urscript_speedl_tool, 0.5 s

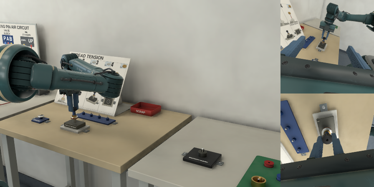R -298 476 1376, 0 100 -1, -49 -1 -87, 24. L -602 332 1508, 93 7 -37, -36 -6 -93, 110. Base. Camera 574, 0 29 96, 100 1 0

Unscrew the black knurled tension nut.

speedl(in_tool([0.000, -0.001, -0.001, 0.00, 0.00, -1.91]), a=5) # right
rq_move(255) # right
speedl(in_tool([0.000, 0.000, 0.000, 0.00, 0.00, 0.00]), a=5) # left
rq_move(0) # left
set_base([0.000, 0.000, 0.000])
